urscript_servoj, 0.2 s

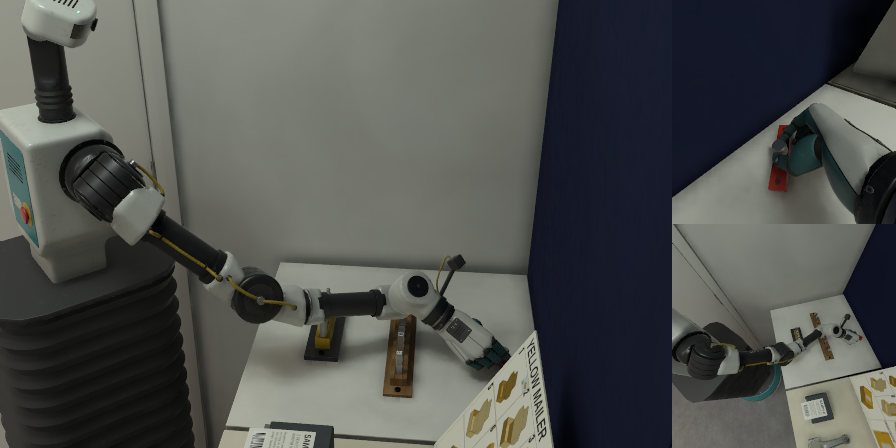R joints 36 24 43 -30 -44 124, 620 -585 32, 71 -13 -70, -17 -98 0, 9, tips 14 28 124, 15 62 125, 7 43 73, -10 40 65, -21 39 59. Torso joints 375. Base. Camera -432 -1520 1081, 50 72 -48, 82 -58 -1
servoj([0.6346, 0.4148, 0.7546, -0.5308, -0.7622, 2.1694])
rq_move(230)
set_thumb([0.014, 0.028, 0.124])
set_index([0.015, 0.062, 0.125])
set_middle([0.007, 0.043, 0.073])
set_ring([-0.010, 0.040, 0.065])
set_little([-0.021, 0.039, 0.059])
set_torso([0.375])
set_base([0.000, 0.000, 0.0000])

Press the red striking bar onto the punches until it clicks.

servoj([0.6170, 0.4320, 0.8874, -0.4578, -0.8586, 2.0874])
rq_move(255)
set_thumb([0.017, 0.045, 0.119])
set_index([0.018, 0.046, 0.120])
set_middle([0.007, 0.043, 0.070])
set_ring([-0.010, 0.040, 0.062])
set_little([-0.021, 0.039, 0.056])
set_base([0.000, 0.000, 0.0002])
